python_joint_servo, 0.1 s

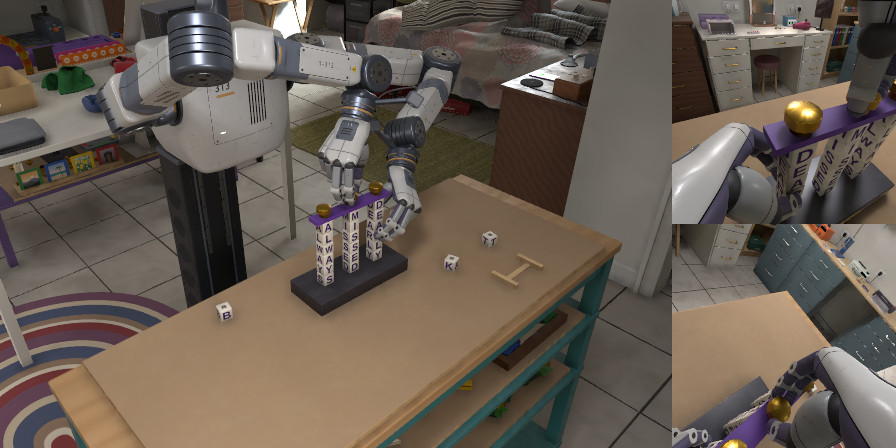R joints 121 1 -110 94 103 -104 151, 479 -3 1014, 0 0 -100, 38 -92 1, 20, tips 14 29 124, 24 63 125, 6 63 125, -10 43 56, -22 42 51. L joints 76 58 -90 124 57 -34 79, 481 66 907, -13 -63 -77, -98 21 0, 19, tips 15 -30 125, 24 -65 125, 6 -63 125, -10 -43 56, -22 -42 51. Torso joints 634. Base. Camera 1189 -668 1564, -63 56 -53, 67 74 -1
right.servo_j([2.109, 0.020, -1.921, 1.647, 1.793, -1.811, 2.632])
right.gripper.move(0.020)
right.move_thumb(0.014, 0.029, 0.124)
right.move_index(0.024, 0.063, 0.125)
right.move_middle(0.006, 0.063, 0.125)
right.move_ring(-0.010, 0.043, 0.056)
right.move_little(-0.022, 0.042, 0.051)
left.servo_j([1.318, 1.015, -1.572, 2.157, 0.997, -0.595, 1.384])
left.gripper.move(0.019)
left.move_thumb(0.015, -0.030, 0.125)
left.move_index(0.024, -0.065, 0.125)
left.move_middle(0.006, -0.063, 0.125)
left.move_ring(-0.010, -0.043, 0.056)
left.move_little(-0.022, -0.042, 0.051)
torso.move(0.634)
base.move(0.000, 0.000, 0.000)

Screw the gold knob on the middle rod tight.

right.servo_j([2.124, -0.012, -1.958, 1.585, 1.881, -1.822, 2.711])
right.gripper.move(0.007)
right.move_thumb(0.014, 0.027, 0.124)
right.move_middle(0.006, 0.064, 0.125)
right.move_little(-0.021, 0.042, 0.051)
left.servo_j([1.318, 1.016, -1.572, 2.156, 0.997, -0.594, 1.383])
left.gripper.move(0.004)
left.move_thumb(0.017, -0.052, 0.117)
left.move_index(0.022, -0.053, 0.122)
left.move_middle(0.006, -0.053, 0.121)
left.move_little(-0.021, -0.042, 0.051)
